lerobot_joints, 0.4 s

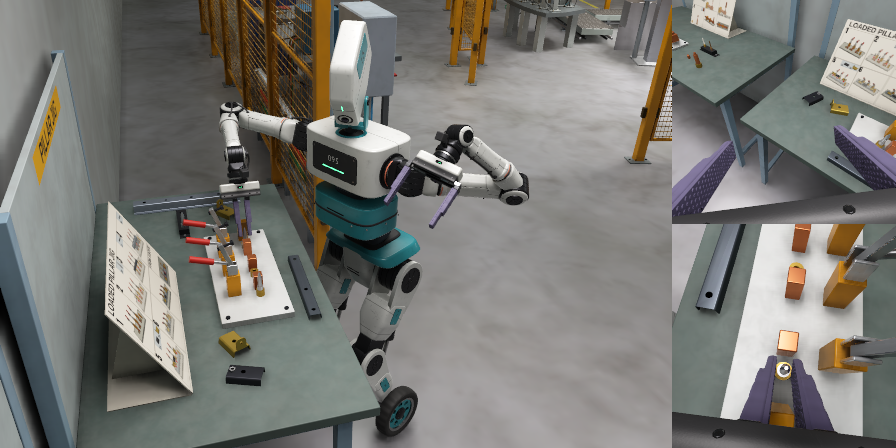R joints 107 71 -110 133 -87 58 -3, 382 -180 79, 20 39 -90, 89 -46 0, 20. L joints 99 133 -37 140 -61 80 33, 263 417 350, 80 5 -60, 20 -96 19, 128. Torso joints 342. Base. Camera 1419 1337 1130, -60 -63 -49, -72 69 1
{"right_j1.pos": 106.7, "right_j2.pos": 71.5, "right_j3.pos": -109.7, "right_j4.pos": 132.6, "right_j5.pos": -87.5, "right_j6.pos": 57.6, "right_j7.pos": -3.1, "right_grip.pos": 15, "left_j1.pos": 99.0, "left_j2.pos": 133.0, "left_j3.pos": -36.6, "left_j4.pos": 139.6, "left_j5.pos": -61.3, "left_j6.pos": 80.0, "left_j7.pos": 33.5, "left_grip.pos": 100, "t1.pos": 342.1, "forward.pos": 0.0, "left.pos": 0.0, "turn_left.pos": 0.0}

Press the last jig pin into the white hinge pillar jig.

{"right_j1.pos": 107.5, "right_j2.pos": 71.4, "right_j3.pos": -108.9, "right_j4.pos": 132.5, "right_j5.pos": -86.3, "right_j6.pos": 58.7, "right_j7.pos": -3.0, "right_grip.pos": 14, "left_j1.pos": 99.1, "left_j2.pos": 133.0, "left_j3.pos": -36.7, "left_j4.pos": 139.7, "left_j5.pos": -61.4, "left_j6.pos": 80.0, "left_j7.pos": 33.5, "left_grip.pos": 100, "t1.pos": 342.6, "forward.pos": -0.2, "left.pos": 0.0, "turn_left.pos": 0.0}
